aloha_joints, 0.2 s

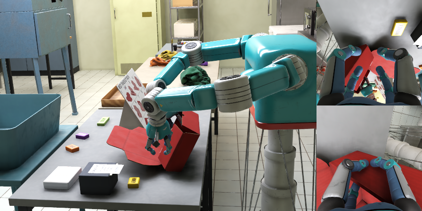R joints 82 31 -93 75 115 -83 -82, 411 -120 85, -46 -1 -89, -64 70 32, 10, tips 0 -11 122, 12 0 122, 0 12 122, -12 0 123. L joints 68 71 -74 99 110 -62 -101, 467 272 158, 1 -42 -91, 70 65 -29, 45, tips 0 29 123, 29 0 123, 0 -29 123, -29 0 123. Torso joints 485. Base. Camera 333 1661 714, 9 -96 -28, -100 -8 -4
[1.184, 1.247, -1.291, 1.723, 1.920, -1.080, -1.756, 0.35, 0.000, 0.029, 0.123, 0.029, 0.000, 0.123, 0.000, -0.029, 0.123, -0.029, 0.000, 0.123, 1.428, 0.540, -1.625, 1.310, 2.005, -1.452, -1.427, 0.08, 0.000, -0.011, 0.122, 0.012, 0.000, 0.122, 0.000, 0.012, 0.122, -0.012, 0.000, 0.123, 0.485, 0.000, 0.000, 0.000]

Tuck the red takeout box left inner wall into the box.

[1.186, 1.249, -1.289, 1.724, 1.921, -1.082, -1.755, 0.36, 0.000, 0.030, 0.123, 0.030, 0.000, 0.123, 0.000, -0.029, 0.123, -0.030, 0.000, 0.123, 1.468, 0.586, -1.657, 1.431, 1.927, -1.342, -1.336, 0.00, 0.000, 0.016, 0.101, -0.025, 0.000, 0.086, 0.000, -0.025, 0.087, 0.025, 0.000, 0.086, 0.483, 0.000, 0.000, 0.000]
